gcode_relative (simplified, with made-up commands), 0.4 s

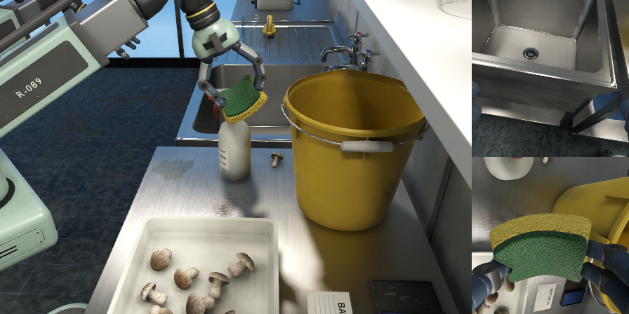R 540 -365 1180, 30 -27 -92, 80 -45 39, 66, tips 0 -46 146, 12 37 147, -12 36 146. L 611 236 1104, 55 -51 -66, -63 -77 7, 126, tips 0 75 145, 12 -74 147, -12 -74 147. Camera 22 -968 1535, 54 65 -54, 76 -65 -3

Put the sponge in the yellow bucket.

T1 G91 G1 X57.0 Y-55.0 Z43.4 A3.0 B-4.0 C-4.4 S51.1
T2 G91 G1 X0.0 Y-0.3 Z0.1
